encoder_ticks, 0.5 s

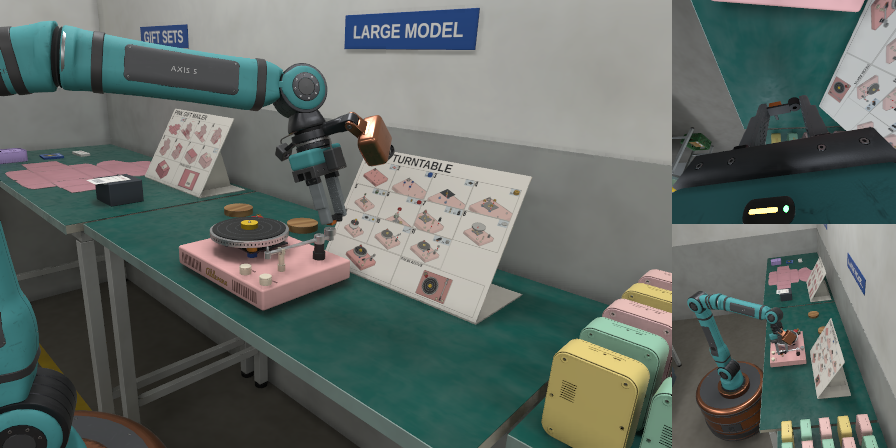R joints -18 -10 107 -16 70 52, 594 118 200, 30 -17 -94, 50 87 0, 43. Base. Camera 579 -756 460, 2 95 -30, 100 -1 3
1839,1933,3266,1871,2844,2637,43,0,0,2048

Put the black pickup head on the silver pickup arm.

1690,1845,3376,1839,2927,2957,33,0,0,2048
